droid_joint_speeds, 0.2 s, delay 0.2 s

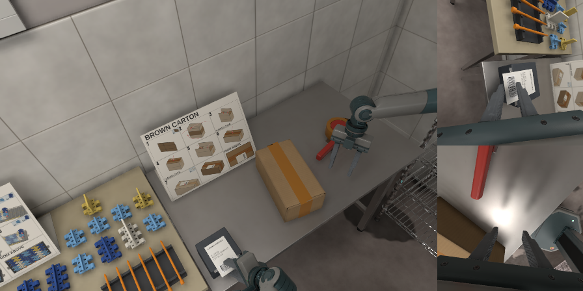R joints 50 46 -67 89 77 -74 -64, 589 -277 93, -4 26 -97, -99 -17 0, 60. L joints 55 47 -95 105 13 -58 -15, 654 267 86, 65 0 -76, 74 -20 64, 30. Torso joints 871. Base. Camera 375 471 1077, 50 -42 -76, -72 -69 -10

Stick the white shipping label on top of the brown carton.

[0.00, -0.01, 0.00, -0.02, 0.00, 0.00, -0.01, 0.53, -0.01, 0.02, 0.01, 0.03, 0.00, -0.01, -0.01, 0.95, -0.001, 0.000, 0.000, 0.00]
